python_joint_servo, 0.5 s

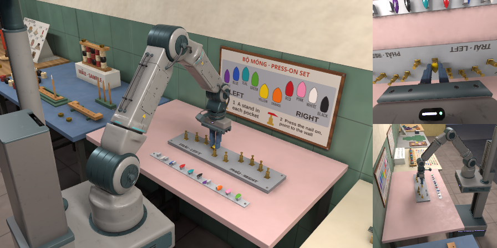R joints -17 35 -3 102 3 43 5, 561 130 887, 0 0 -100, -13 99 0, 16. Torso joints 499. Base. Camera -279 -731 1581, 56 69 -45, 78 -63 1
arm.servo_j([-0.297, 0.613, -0.056, 1.772, 0.045, 0.758, 0.083])
arm.gripper.move(0.016)
torso.move(0.499)
base.move(0.000, 0.000, 0.000)

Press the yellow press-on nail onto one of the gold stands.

arm.servo_j([-0.297, 0.614, -0.056, 1.772, 0.045, 0.757, 0.084])
arm.gripper.move(0.000)
